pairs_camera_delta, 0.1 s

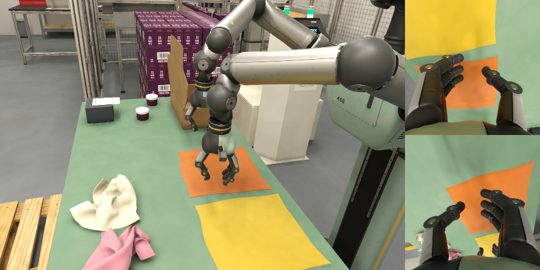R -1 -26 1045, -4 88 48, 100 4 1, 29, tips 0 -24 144, 23 23 146, 0 23 146, -23 23 146. L 40 115 844, -3 88 47, -100 -3 -1, 34, tips 0 27 145, 23 -25 146, 0 -25 146, -23 -25 146. Base. Camera 587, 4 -88 -48

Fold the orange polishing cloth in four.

R: position x=-23 y=+17 z=+0 rotation rx=+0.2 ry=-6.5 rz=-3.3 grip=+7 thumb thumb_x=+0 thumb_y=-4 thumb_z=+1 index index_x=+0 index_y=+3 index_z=+0 middle middle_x=+0 middle_y=+3 middle_z=+0 ring ring_x=+0 ring_y=+3 ring_z=+0 | L: position x=-22 y=-4 z=+14 rotation rx=+0.3 ry=-6.1 rz=-3.4 grip=+1 thumb thumb_x=+0 thumb_y=-1 thumb_z=+0 index index_x=+0 index_y=-1 index_z=+0 middle middle_x=+0 middle_y=-1 middle_z=+0 ring ring_x=+0 ring_y=-1 ring_z=+0 | base forward=+0 left=+0 turn_left=+0.0
